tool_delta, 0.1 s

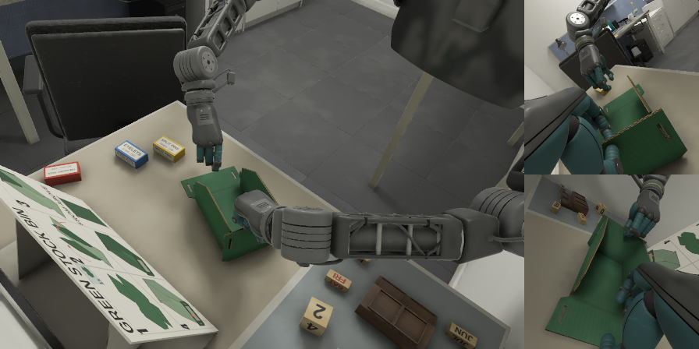R -38 647 640, 4 100 -8, 28 -9 -96, 29, tips 16 17 107, 16 77 107, 6 44 74, -10 40 66. L 58 618 439, -11 98 15, 53 19 -83, 0, tips 17 -33 107, 20 -48 106, 6 -45 63, -10 -43 56. Base. Camera 1503, 9 72 68, 99 -13 0

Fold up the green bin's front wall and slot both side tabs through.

R500497521500500493501t501500500i500501500m500500500r500500500 L503501507500501500500t500486491i504518484m500500500r499500500 B500500500
